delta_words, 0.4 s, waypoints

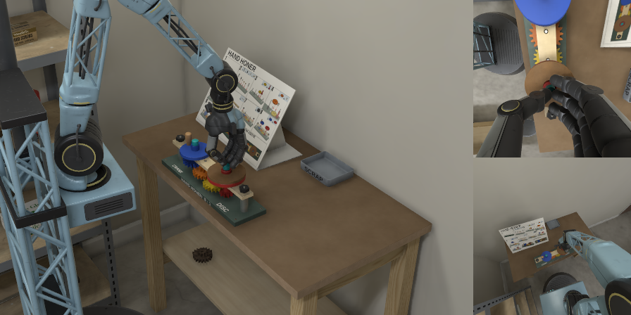R -35 1164 1864, 5 100 2, 87 -5 48, 0, tips 0 -12 175, 30 4 177, 0 9 178, -30 4 177. Base. Camera 1321, 0 53 85, 100 0 0

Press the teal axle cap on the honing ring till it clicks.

R left 2 up 6 tipleft 1 open 32t500483501i500523501m500519501r500523501 B500500500
